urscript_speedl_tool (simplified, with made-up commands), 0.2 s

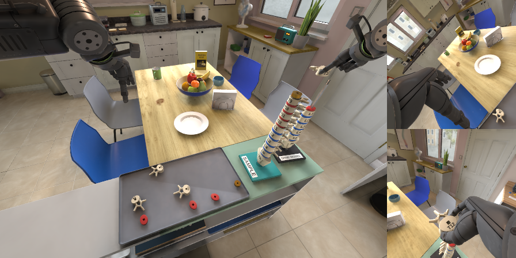R 448 216 513, -33 85 41, 78 1 62, 21, tips 13 16 104, 13 61 105, 5 38 53, -8 35 47, -18 35 43. L -189 228 398, 0 100 0, 14 0 -99, 81, tips 13 10 103, 18 -89 104, 3 -90 105, -11 -90 102, -24 -88 86. Base. Head -8 44. Camera 662, 0 70 72, 100 0 0

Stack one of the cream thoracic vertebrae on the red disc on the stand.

right: speedl(in_tool([-0.063, 0.076, 0.001, -0.09, 0.00, 0.07]), a=5)
right: rq_move(238)
right: set_thumb([0.000, 0.000, 0.000])
right: set_index([0.000, 0.000, 0.000])
right: set_middle([0.000, 0.000, 0.000])
right: set_ring([0.000, 0.000, 0.000])
right: set_little([0.000, 0.000, 0.000])
left: speedl(in_tool([0.000, 0.000, 0.000, 0.00, 0.00, 0.00]), a=5)
left: rq_move(0)
left: set_thumb([0.000, 0.000, 0.000])
left: set_index([0.000, 0.000, 0.000])
left: set_middle([0.000, 0.000, 0.000])
left: set_ring([0.000, 0.000, 0.000])
left: set_little([0.000, 0.000, 0.000])
set_base([0.000, 0.000, 0.00])
set_head([0.00, 0.00])
